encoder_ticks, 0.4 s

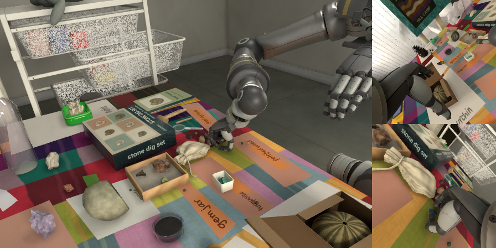R joints 98 52 -77 110 39 -109 129, 663 -291 -1, 0 0 -100, 24 -97 0, 10, tips 14 23 90, 15 55 92, 5 37 62, -8 34 55, -18 33 50. L joints 142 32 -85 132 69 -98 98, 597 24 234, 0 0 -100, -100 0 0, 81, tips 13 10 103, 18 -89 104, 3 -90 105, -11 -90 102, -24 -88 86. Torso joints 85. Camera 1080 311 475, -40 -79 -47, -86 50 -9
3164,2639,1174,3296,2495,805,3513,10,14,23,90,15,55,92,5,37,62,-8,34,55,-18,33,50,3669,2406,1078,3551,2828,937,3166,81,13,10,103,18,-89,104,3,-90,105,-11,-90,102,-24,-88,86,85

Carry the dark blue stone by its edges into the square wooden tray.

3164,2639,1174,3296,2495,805,3513,3,14,27,91,15,49,92,5,37,62,-8,34,55,-17,33,51,3669,2406,1078,3551,2828,937,3166,81,13,10,103,18,-89,104,3,-90,105,-11,-90,102,-24,-88,86,85
